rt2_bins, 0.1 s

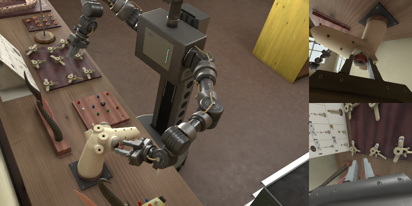R 479 -314 175, 50 -9 -86, -86 -1 -50, 20. L 665 364 209, 23 -87 -43, 97 26 0, 41. Base. Camera 1165 901 1162, -56 -46 -68, -72 68 13

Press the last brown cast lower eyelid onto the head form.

0 128 128 128 128 128 128 210 128 126 127 128 128 128 184 128 128 128
